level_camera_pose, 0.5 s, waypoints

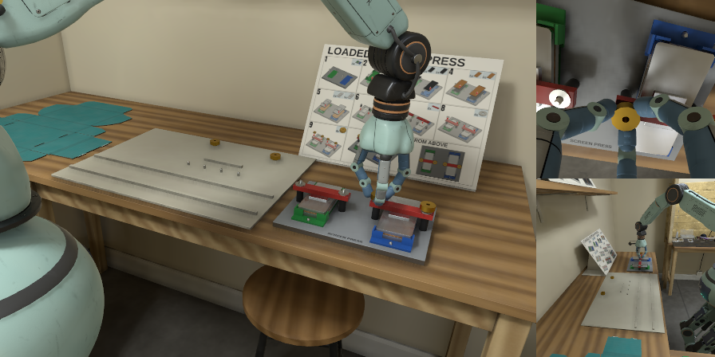R 212 360 711, 0 100 0, 74 0 -67, 20, tips 0 -18 146, 17 7 146, -14 10 146. Base. Camera 424, 1 42 91, 100 -3 0
R553590428500600500574500433020t500500500i500500500m500500500 B500500500

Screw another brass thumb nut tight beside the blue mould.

R553590428500600500535500406024t500530481i462483469m534476469
